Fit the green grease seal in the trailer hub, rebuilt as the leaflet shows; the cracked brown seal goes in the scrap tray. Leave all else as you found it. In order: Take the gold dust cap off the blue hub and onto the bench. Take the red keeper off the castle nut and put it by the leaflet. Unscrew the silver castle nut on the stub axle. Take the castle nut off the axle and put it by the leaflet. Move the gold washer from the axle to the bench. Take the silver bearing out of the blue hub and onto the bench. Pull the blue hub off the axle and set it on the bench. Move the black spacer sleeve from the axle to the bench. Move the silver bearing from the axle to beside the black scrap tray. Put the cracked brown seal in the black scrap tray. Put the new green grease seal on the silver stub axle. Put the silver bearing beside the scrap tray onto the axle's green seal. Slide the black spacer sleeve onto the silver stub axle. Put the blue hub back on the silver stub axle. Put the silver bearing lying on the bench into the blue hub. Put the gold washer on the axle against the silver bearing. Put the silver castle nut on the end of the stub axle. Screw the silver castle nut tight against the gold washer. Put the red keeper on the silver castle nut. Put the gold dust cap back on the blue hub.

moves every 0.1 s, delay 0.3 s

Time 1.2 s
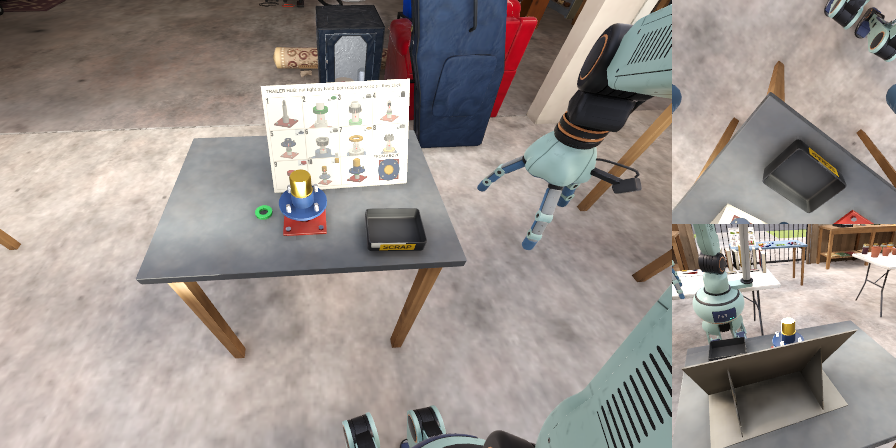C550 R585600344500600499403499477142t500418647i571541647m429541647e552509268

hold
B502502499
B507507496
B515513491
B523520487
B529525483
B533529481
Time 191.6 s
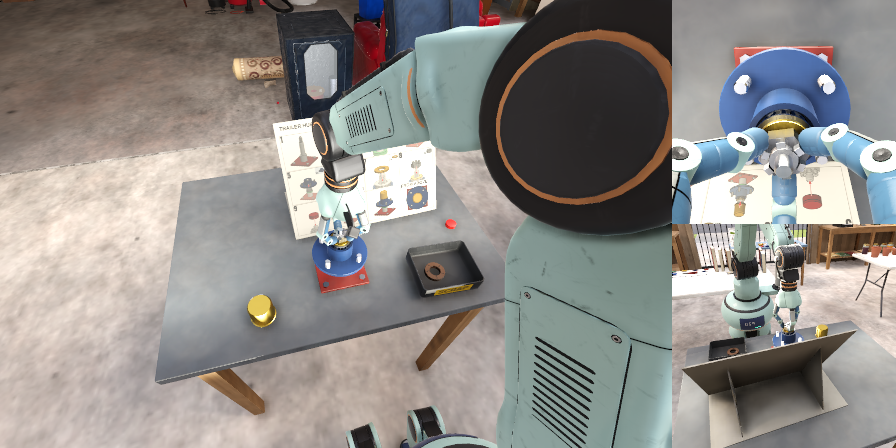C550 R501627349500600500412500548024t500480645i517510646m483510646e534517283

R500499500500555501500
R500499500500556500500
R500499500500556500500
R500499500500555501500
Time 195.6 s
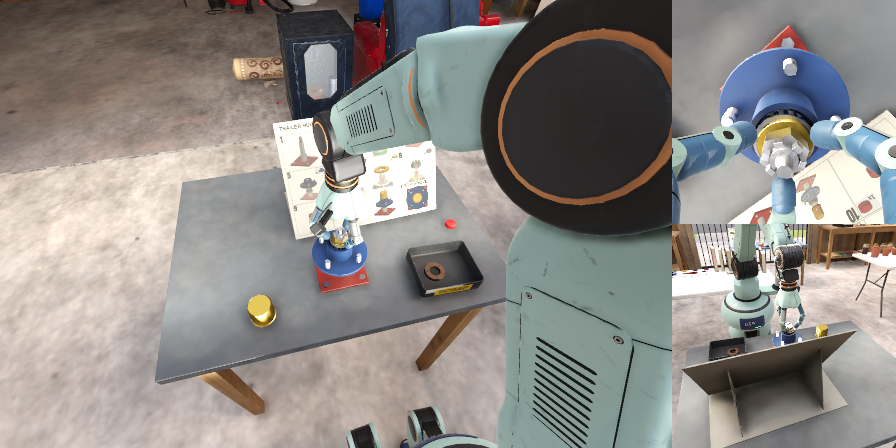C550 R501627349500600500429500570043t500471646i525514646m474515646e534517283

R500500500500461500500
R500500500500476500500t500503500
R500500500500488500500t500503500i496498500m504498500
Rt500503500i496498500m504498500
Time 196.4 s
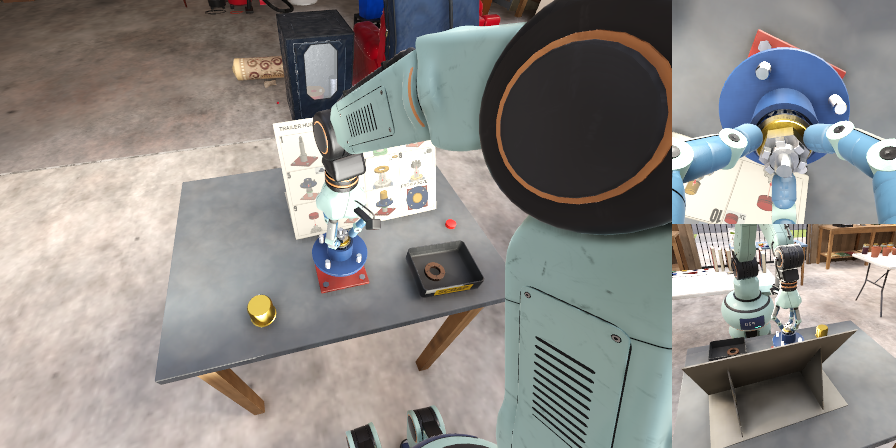C550 R501627349500600500401500486031t500476646i520511646m480512646e534517284

R500500500500523500500t500505498i492495497m508495497
R500501500500544500500t500516491i476487487m523487487
R500501500500553500500t500526484i466481476m533481476
R500500500500555500500t500529482i463480471m536479471
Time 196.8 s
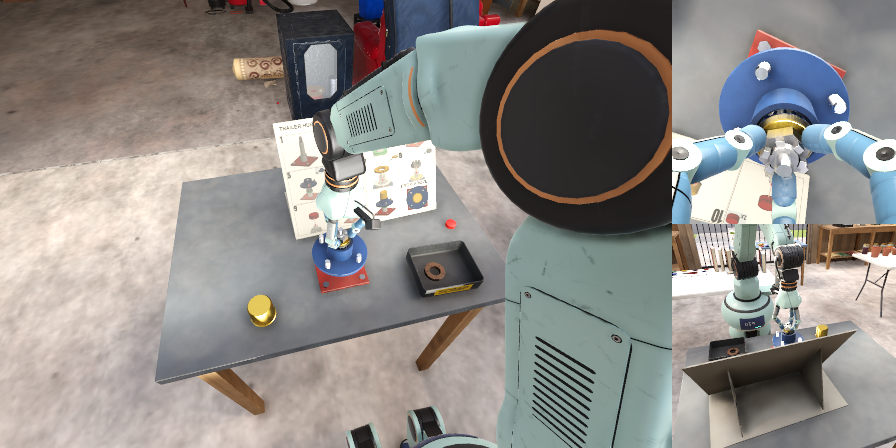C550 R501627349500600500400500501029t500478647i520511647m481511647e534517284

R500499500500556500500m536480472
R500499500500556501500
R500499500500556501500
R500499500500556500500
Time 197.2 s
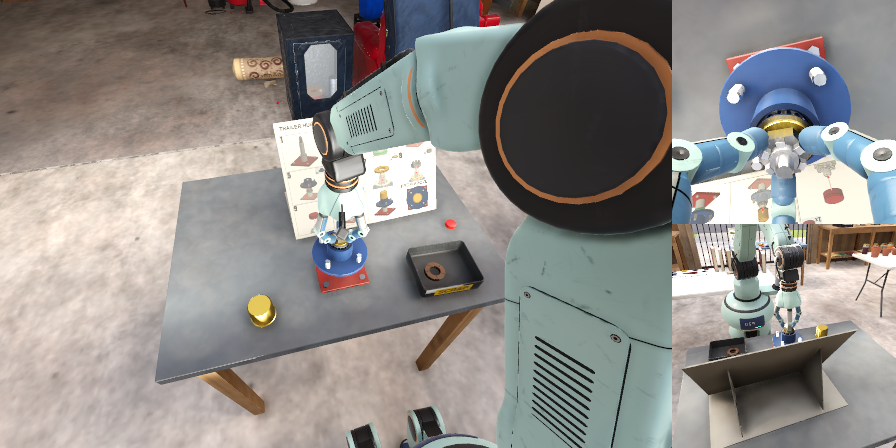C550 R501627349500600500424500566024t500480645i518510646m483510646e534517284

R500499500500555500500
R500499500500555500500
R500499500500555501500
R500499500500556501500
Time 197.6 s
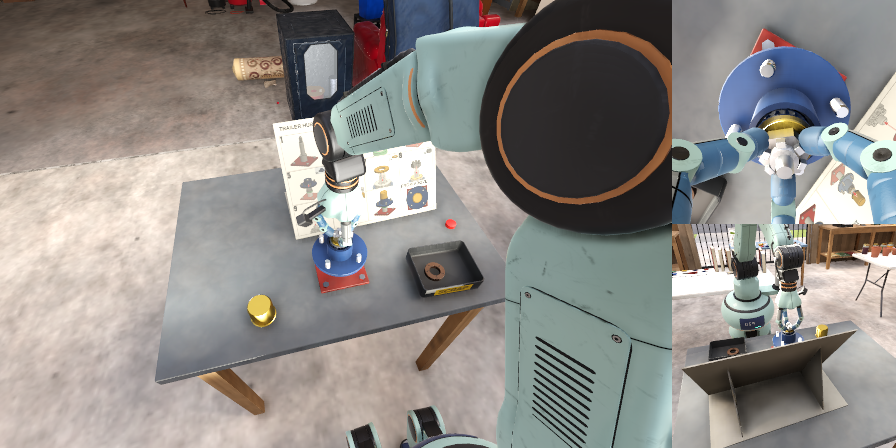C550 R501628349500600500499500600024t500480645i517510646m482510646e534517284

R500499500500556500500
R500499500500555500500
R500499500500555501500
R500498500500556501500
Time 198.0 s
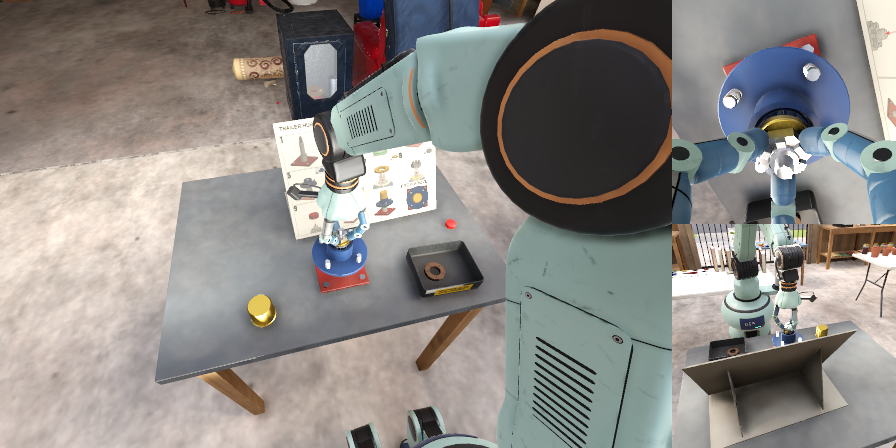C550 R501628349500600500573500568024t500480645i518510646m483510646e534517284

R500498500500556500500
R500499500500554500500
R500499501500552500500
R500498501500546500500
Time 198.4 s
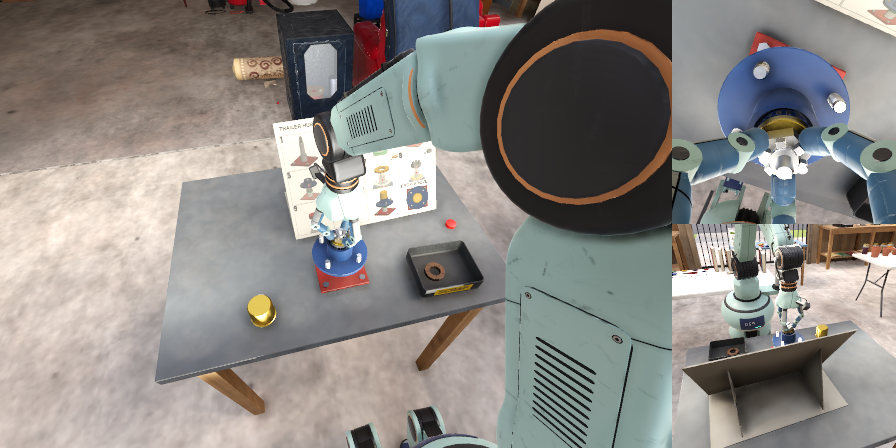C550 R501628349500600500600500491024t500480645i518510646m483510646e534517283

R501498501500529500500i461485472m532478473
Ri458487471m529475474
Ri456490471m526473475
Rm525471475
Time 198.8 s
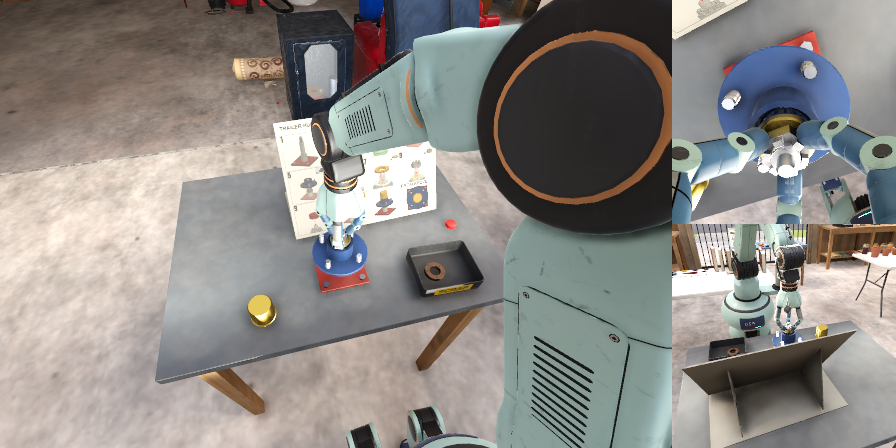C550 R500628349501600500569499427026t500480645i523504646m489515645e534517284

Rt500522488i463489478m523479481
R503499502501498500500t500508497i487497496m507492496
R503499502501495500500t500499500i501500500m499501500
R503499502500496501500t500497500i503501500m498502500
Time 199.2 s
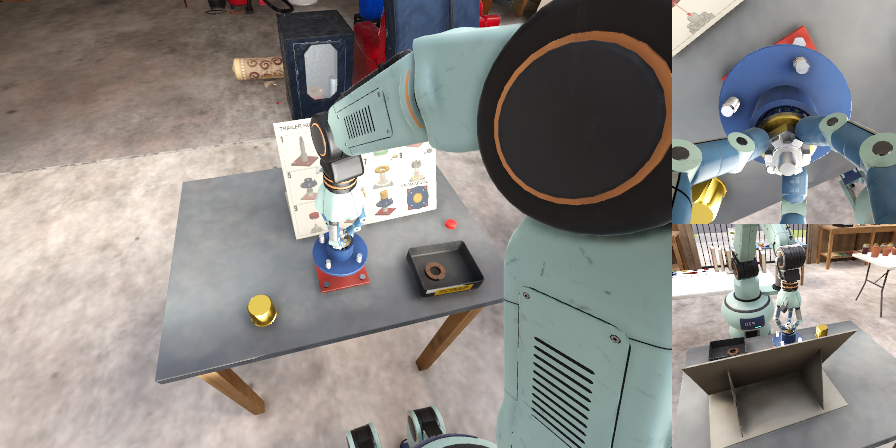C550 R500628349501600500568500427026t500480645i523504646m489515645e534517284

Rt500496499i504502499m497503499
Rt500492500i505507500m489502500
R500500500t500491500i503508500m486500500
Rt500494501i501507501m488498501
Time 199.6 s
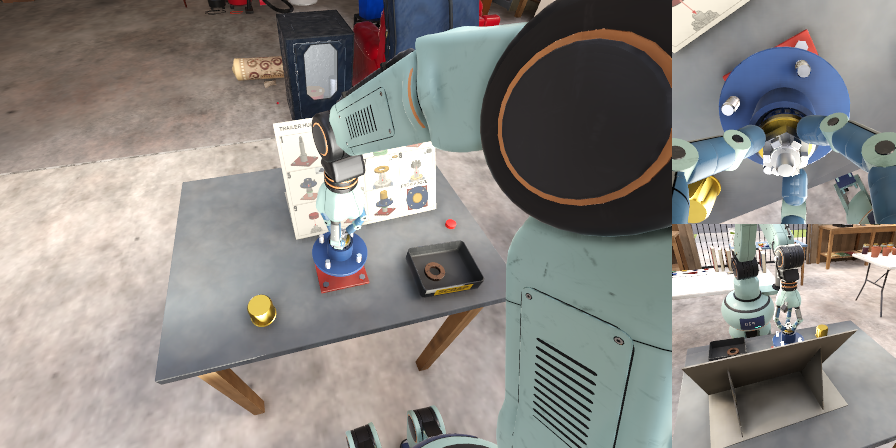C550 R501627349500600500572500430033t500476646i525505646m486518646e534517283

R500498500t500499501i499505501m495498501
R501485500500499499500m499498501
R504473501500495499500t500501500
R518475506500480500500
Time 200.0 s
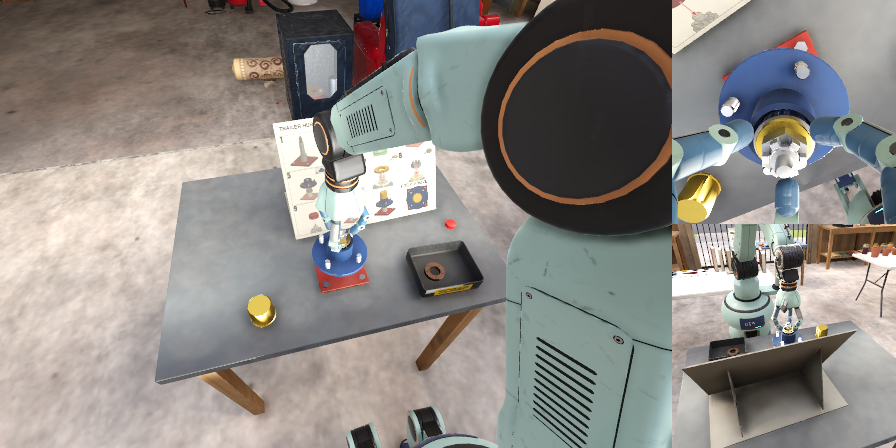C550 R501627349500600500572500430047t500468646i528514647m473517646e534517283

R535485514500463500500
R545496519500453500500
R548504519500448499500
R549507519500446499500
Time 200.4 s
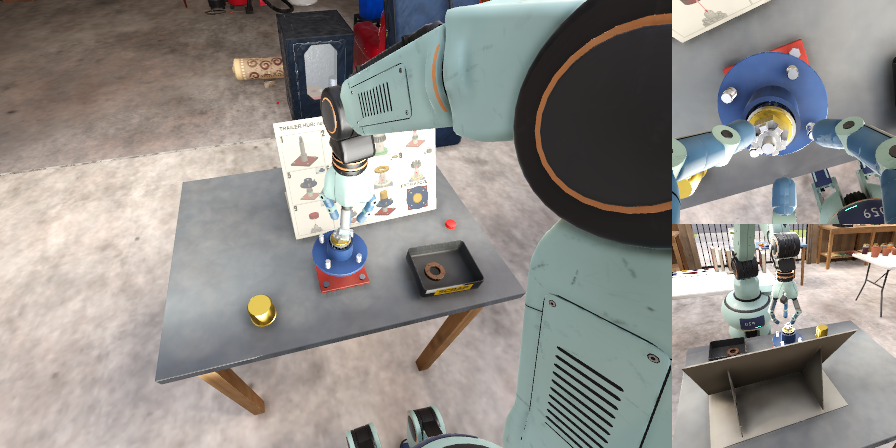C550 R509618353500600501589500454046t500469647i527515647m473516647e538515280

R548508520500447499500
R548508520500448499500
R549508519501447499500
R549507519501447499500
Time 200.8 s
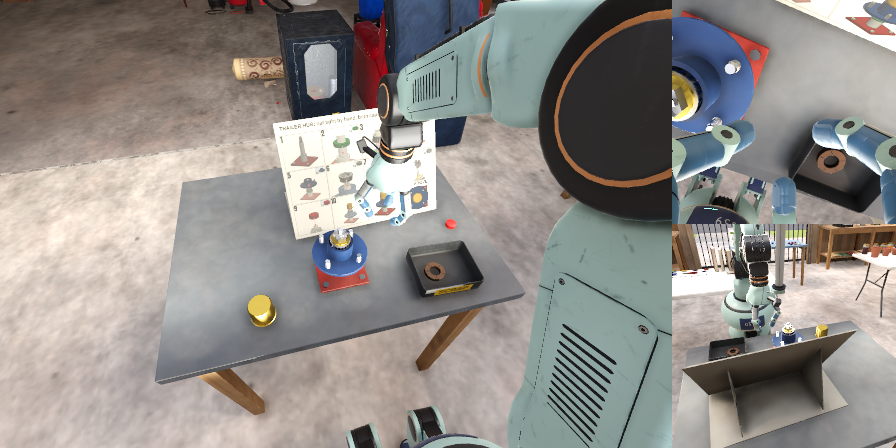C550 R529620361499600500595501530046t500469647i527515647m473516647e543517285

R548507519500447499500
R548508520500447499500
R548508520501447499500
R548507519501447499500
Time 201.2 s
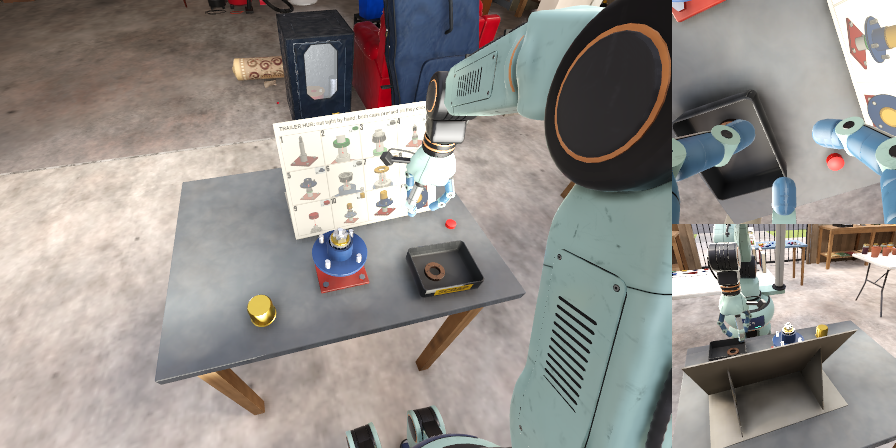C550 R551623370499600500545501589046t500469647i527515647m473516647e548521292

R546508518500447499500
R539512516500447499500
R529517512501447499500
R517522507501447499500
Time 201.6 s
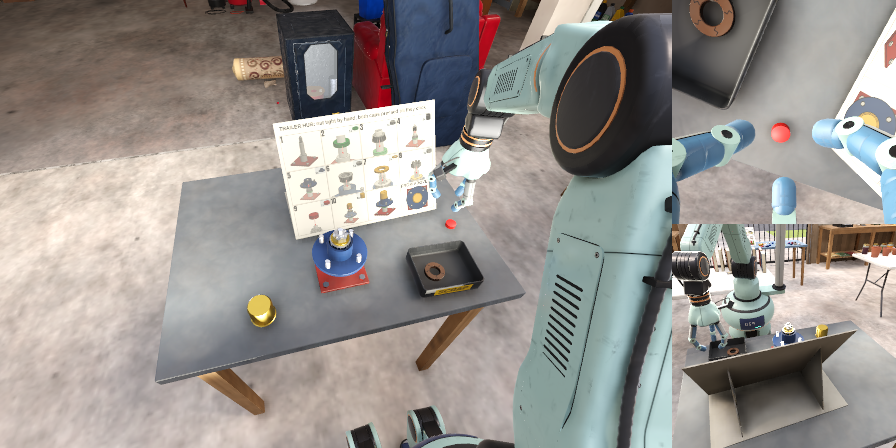C550 R571627378499600499467500595046t500469647i527515647m473516647e556527301

R508526504501447499500
R503528502501448499500
R501529500500451499500
R500529499500466499500
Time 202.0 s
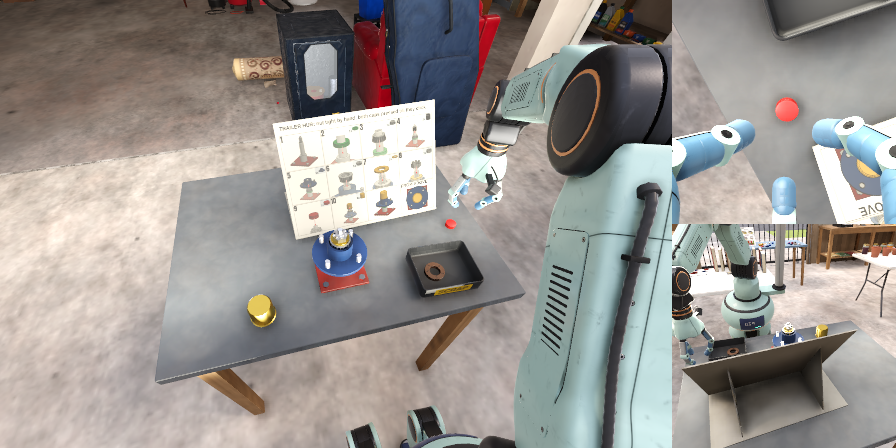C550 R580636382499600500410499543046t500469647i527515647m473516647e561533307

R499526500500483500500
R499516500500493500500
hold
hold
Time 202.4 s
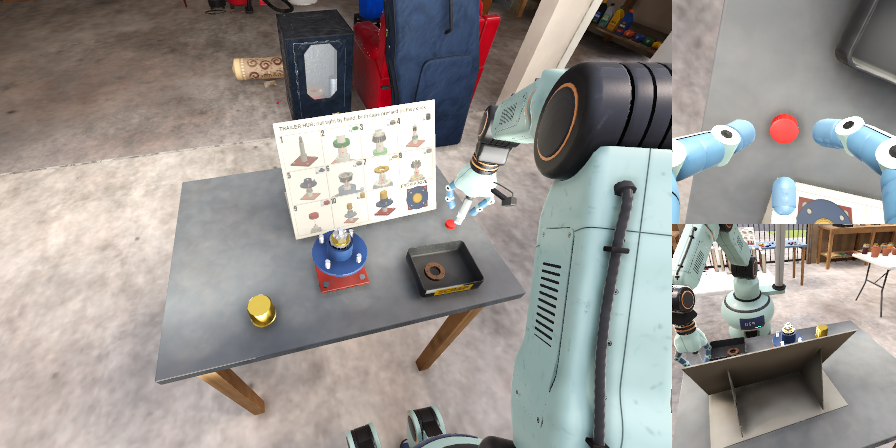C550 R580648382500600499400500492046t500469647i527515647m473516647e562538311

hold
R497511505
R495521510
R496523508
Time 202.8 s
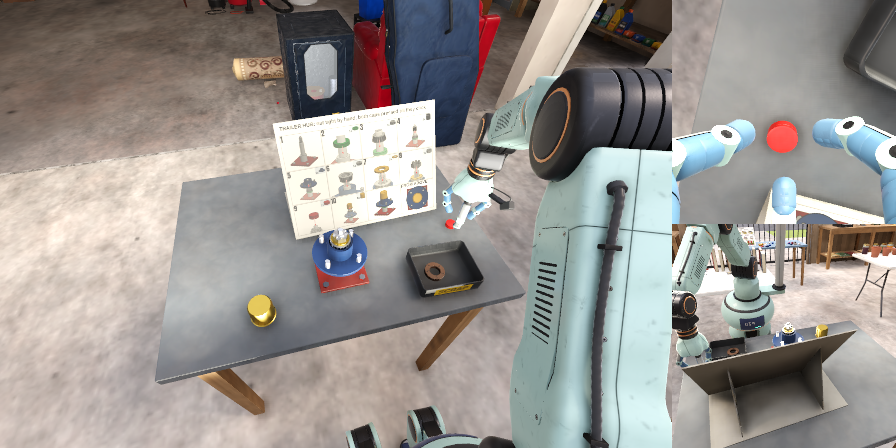C550 R580650382500600500400500491046t500469647i527515647m473516647e562538312

R498519502t500505500i495497500m504497500
R499511500
R500504500t500505500i495497500m505497500
Rt500505500i495497500m505497500
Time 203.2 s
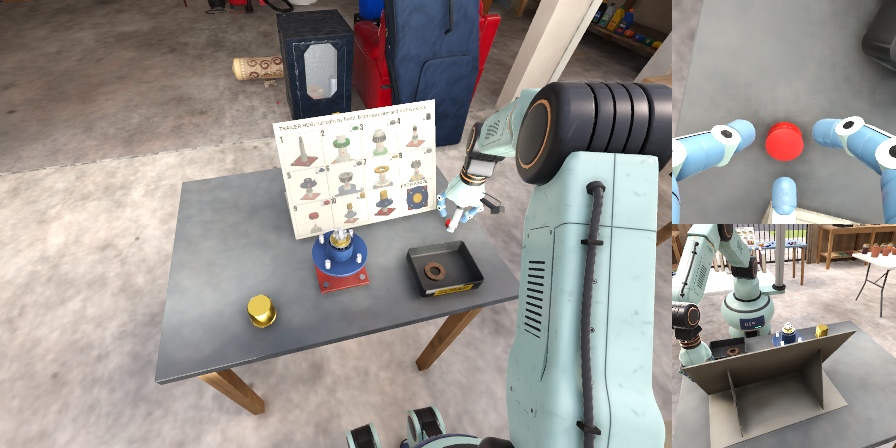C550 R579659384500600499400500491042t500471647i525514647m475515647e562544316

Rt500505500i495497500m505498500
Rt500505500i495497500m505498500
R500501500t500505500i495497500m505497500
Rt500505500i495497500m505497500
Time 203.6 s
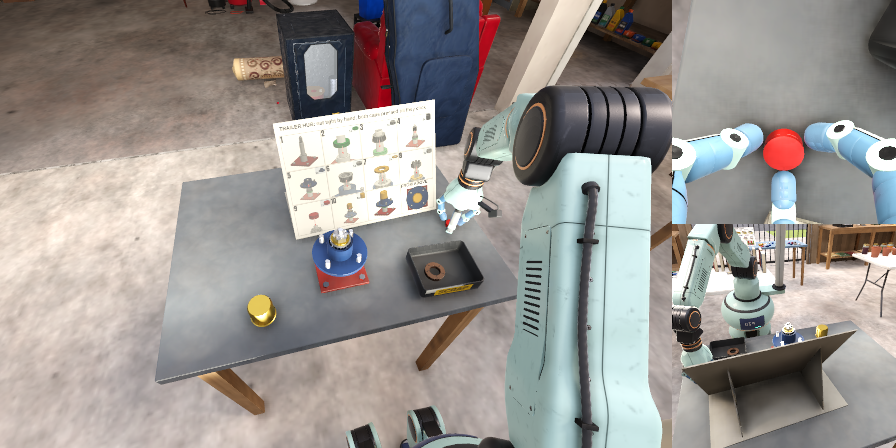C550 R579659384500600499400500491029t500478647i519511647m480511647e562545317

Rt500501499i497499499m502499499
R500501500t500508496i488493494m511493494
Rt500516491i478488486m521488486
Rt500522488i473485481m526485482
Rt500521489i474485482m525486483
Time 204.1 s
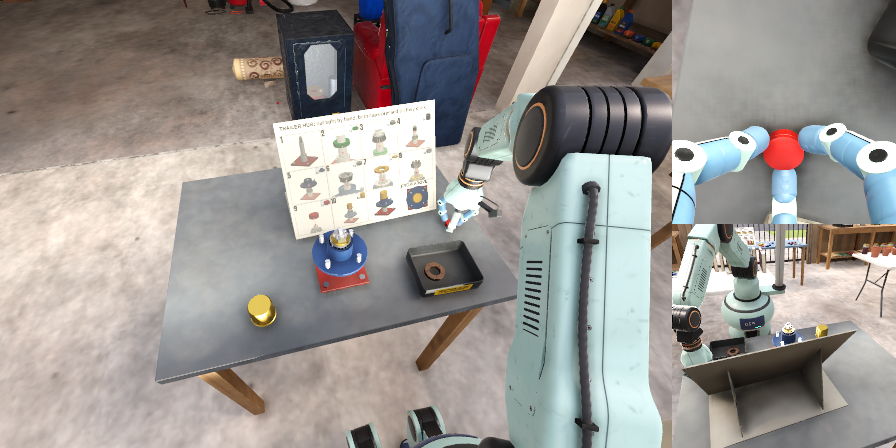C550 R579659384500600499400500491025t500479647i518510648m483510647e562545317

Ri475485483
hold
R500499500
R500493500
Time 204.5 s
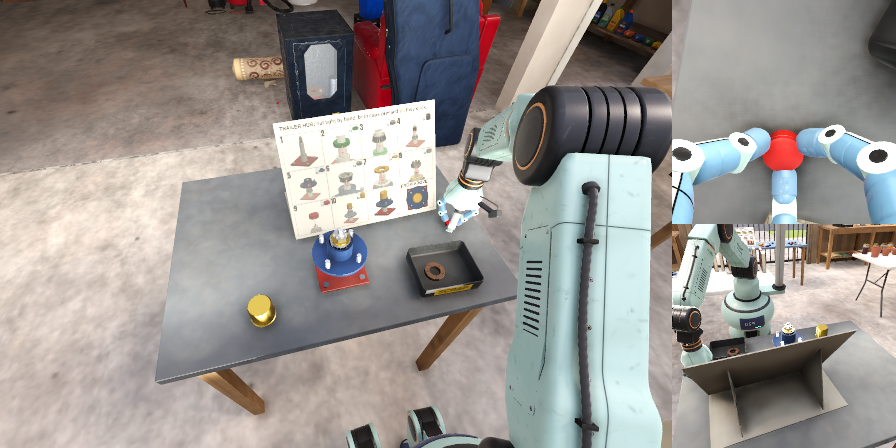C550 R579659384500600499400500491021t500481646i516509646m484510646e562545317

R500485500
R500473500
R500461500
R497452498
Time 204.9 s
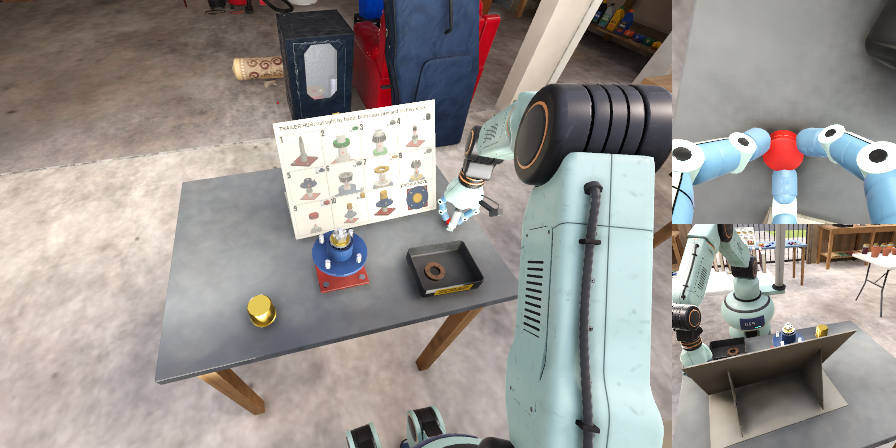C550 R579656384500600500400500491021t500481646i516509646m484510646e562543315

R492450496500500500500
R481456491
R469465486
R460477482
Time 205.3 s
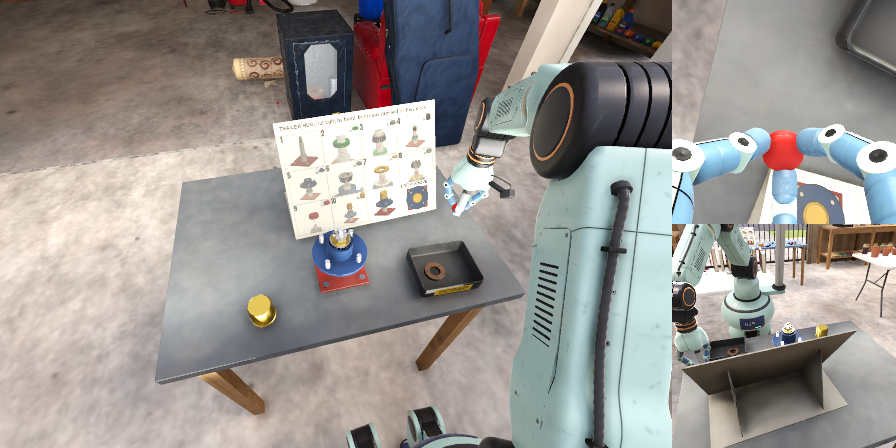C550 R577637384500600500400500491021t500481646i516509646m484510646e560534308

R455487480m524485484
R452491480
R452492479
R452492478
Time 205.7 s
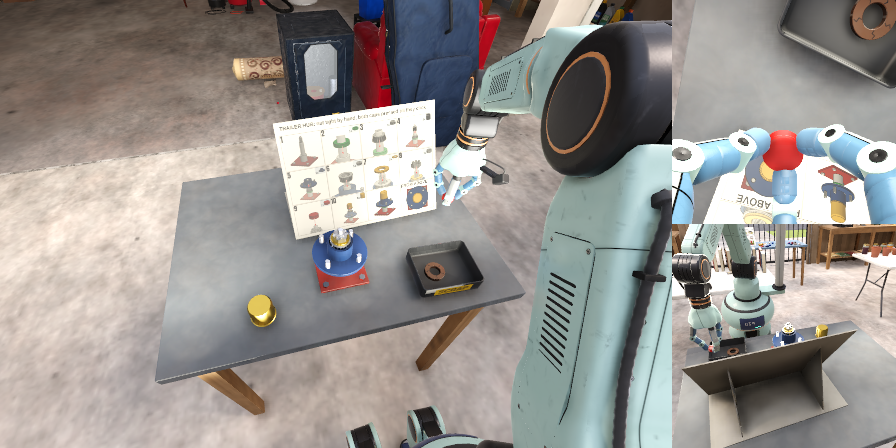C550 R561626376500600500400500491021t500481646i516509646m484510646e552525298

R452492479
R452493479
R452493479
R452493479
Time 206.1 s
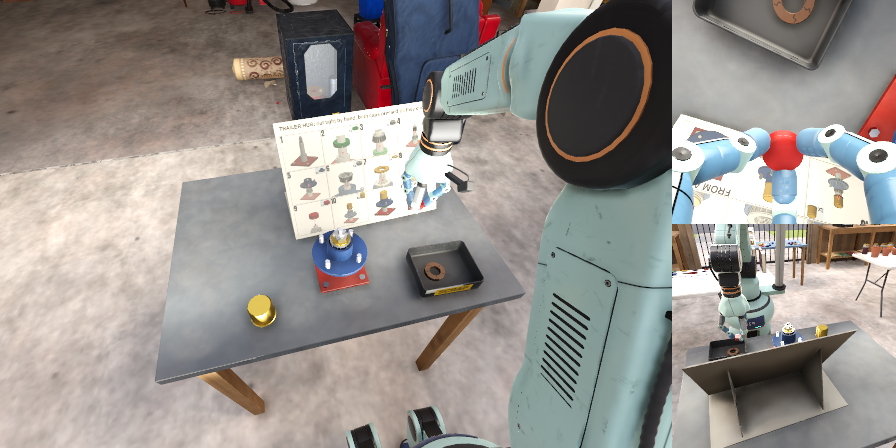C550 R540622367501600500400501491021t500481646i516509646m484510646e545519289

R452492479i476484483
R452492479
R453493480
R460494483
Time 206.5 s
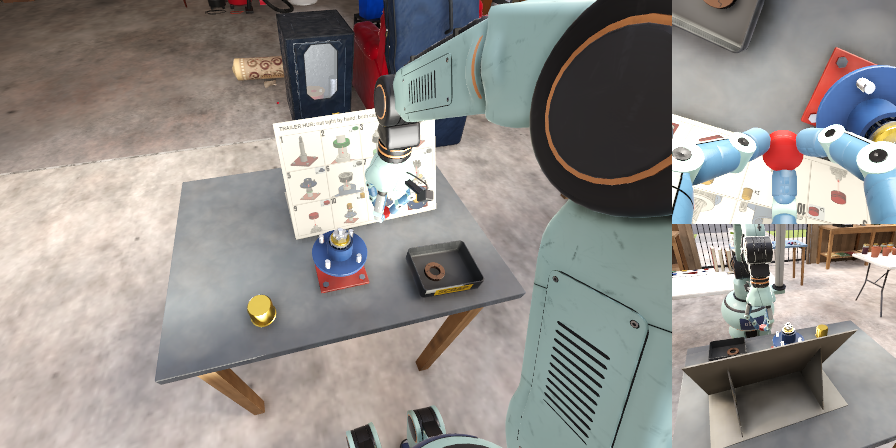C550 R519619357501600500400501491021t500481646i516509646m484510646e540516283

R471495487
R485497493
hold
hold
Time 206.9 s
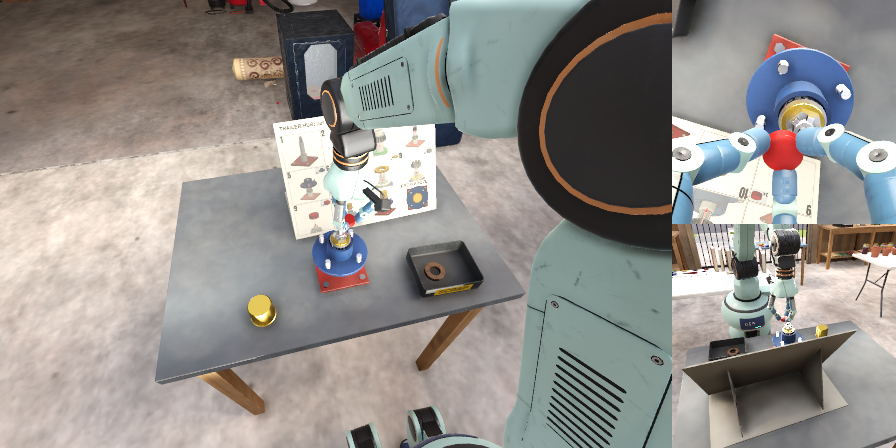C550 R502616350501600500400501491021t500481646i516508646m484510646e536515279

R500500501500500501500
Rm523484484
R500501500
R500506499
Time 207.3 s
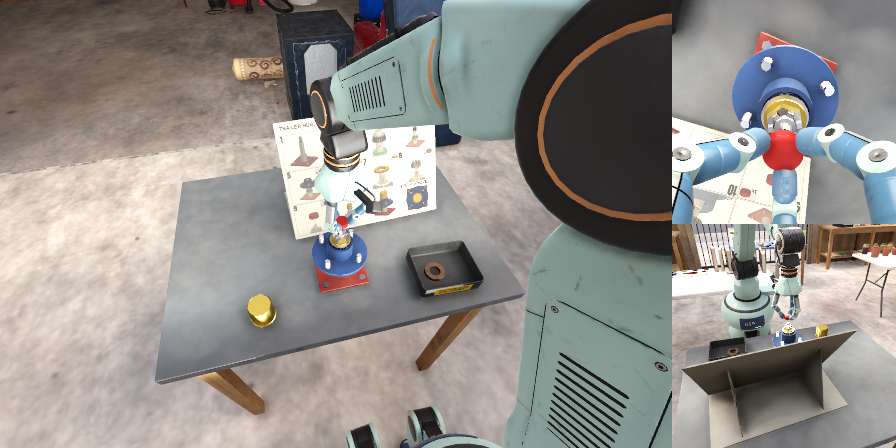C550 R501616349500600500400500491021t500481646i516508646m484510646e536515279

R500511499
R500512499
R500512500
R500511500
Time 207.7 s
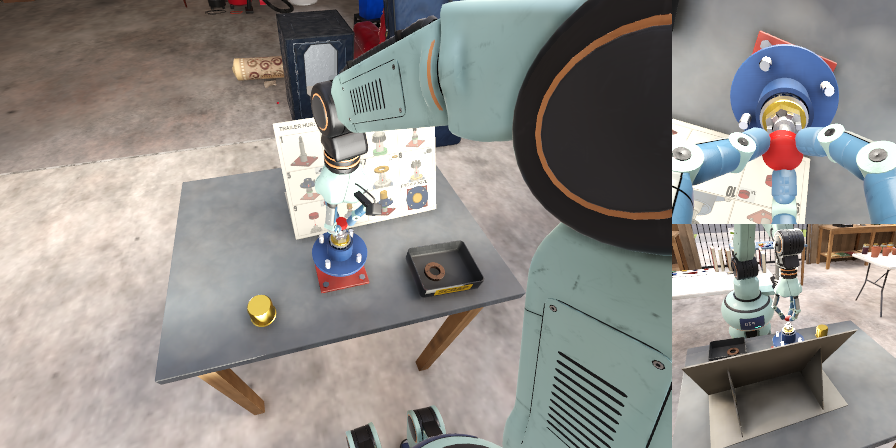C550 R501618349500600500400500491021t500481646i516508646m484509646e536515280

R500509500
R500509500
R500509500
R500508500
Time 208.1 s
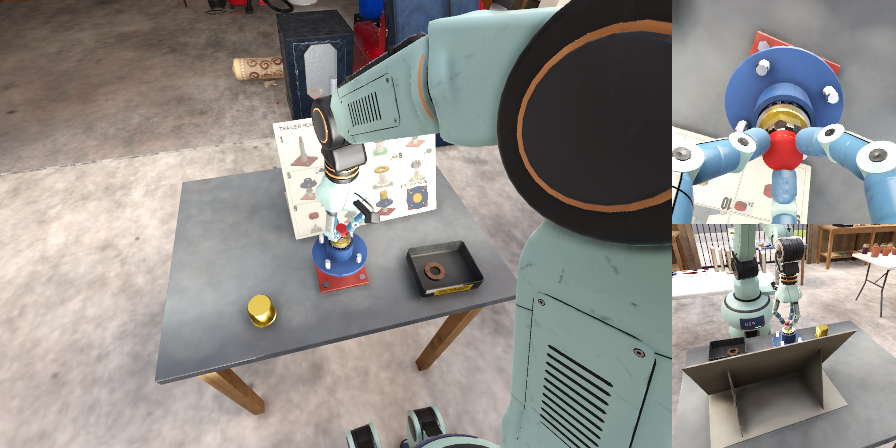C550 R501622349500600500400500491021t500481646i516508646m484509646e535516281

hold
Ri474486484m524486485
hold
Rt500518491i477488486m522487487
R500504500t500513494i483490490m517490491
R500501500t500510496i486492493m513492494
R500501499t500508497i489494495m510493495
R501501499t500507498i491495496m508494496
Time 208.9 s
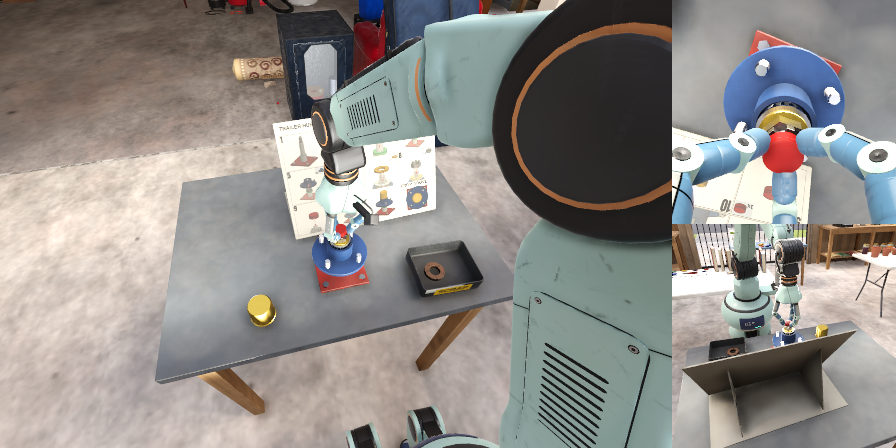C550 R500623349500600500400500491022t500481646i516509646m484510646e535516282

R501499500t500506498i492496497m507495497
R500496500t500505498i493496497m506496497
Rt500504498i494496497
Rm505496497
Ri495496498
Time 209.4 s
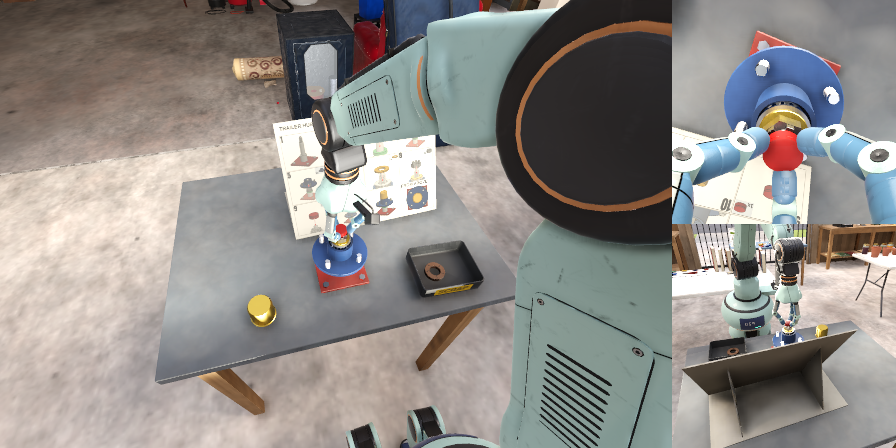C550 R501622349500600500400500491023t500480646i517509646m483510646e535516281

Rt500504499i495497498m505497498
Rt500503499i496498498m504498498
R501497500t500501499i499499499m501499499
Rt500499500i501500500m499500500
Rt500497500i502501500m497501500
Rt500494500i504502500m495503500
R500500500t500491500i509506500m491505500
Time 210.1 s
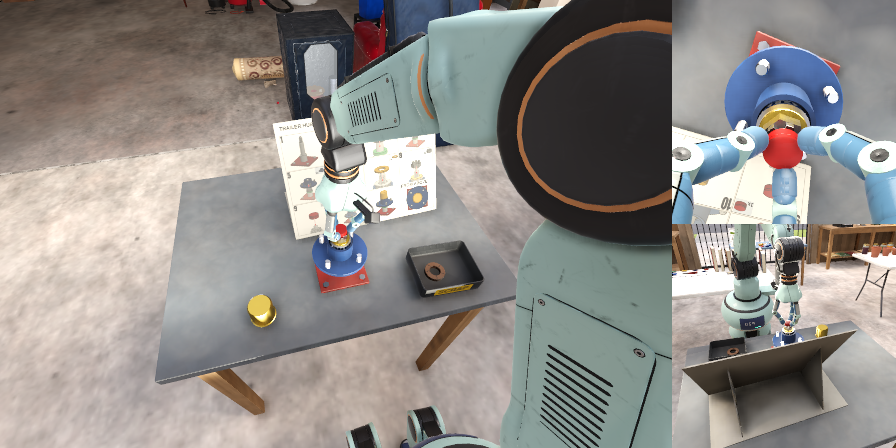C550 R501621349500600500400500491025t500479646i518510647m483511646e535516281

Ri508505500m493504500
hold
hold
R495490496t500494500i505503500m495503500
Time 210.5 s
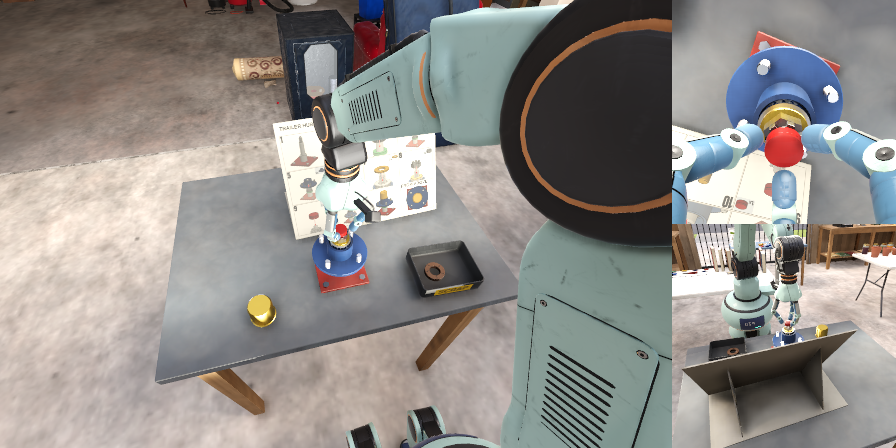C550 R501621349500600500400500491041t500471646i524514647m475514646e535516281

R488483490t500488500i510506500m490506500
R475490480
R464503472
R459509468t500498500
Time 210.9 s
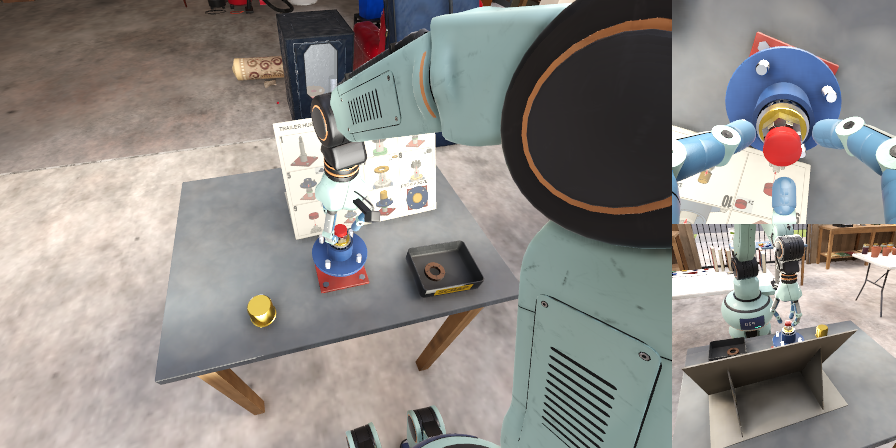C550 R499618348500600500400500491050t500467646i528516647m472516646e536515278

R459510467
R459510467
R459510466
R459510466
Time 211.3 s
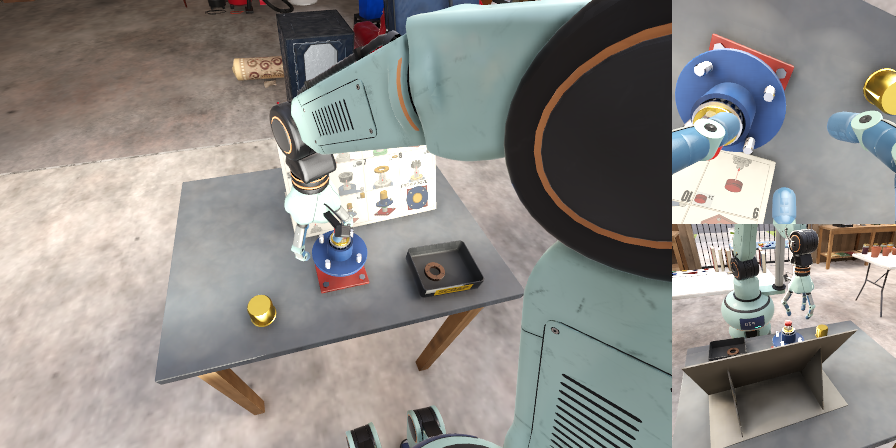C550 R484619336501600500400501491068t500458646i536521647m464521647e531514276

R461513468
R470526477
R482538486
R492539494
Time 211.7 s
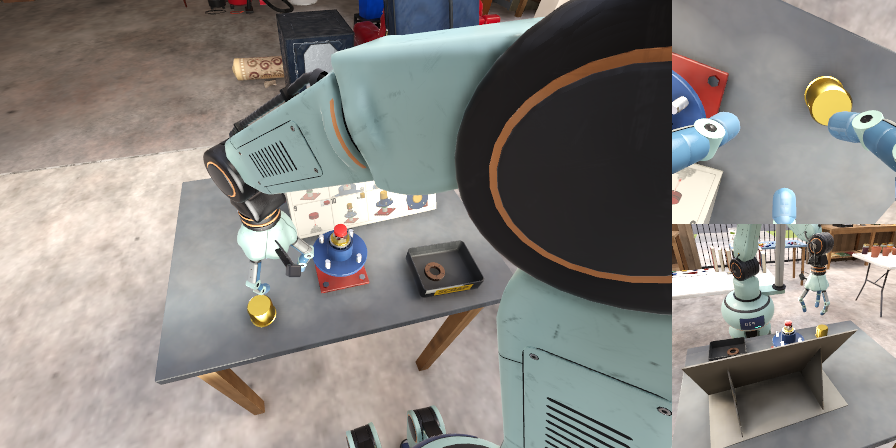C550 R466624321501600501400501491068t500458646i536521647m464521646e524516275

R497532498
R500518500
R501506500
hold
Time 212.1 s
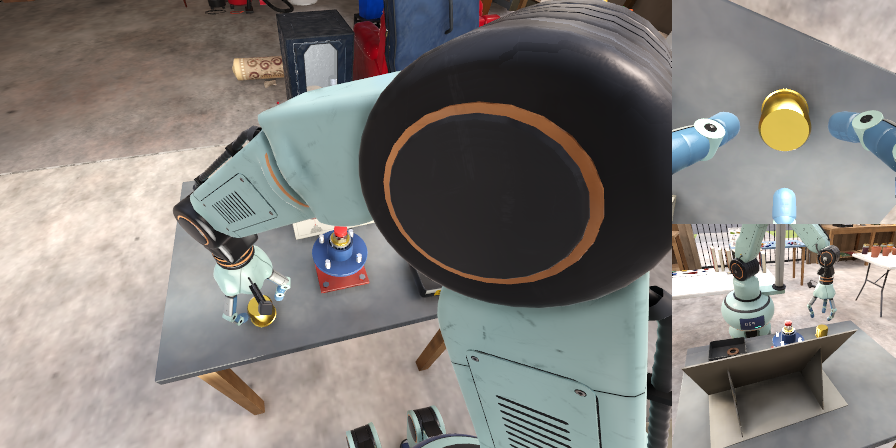C550 R459640315501600500400501491068t500458646i536521647m464521646e516521279

hold
R497507506
R494515510
R495524508
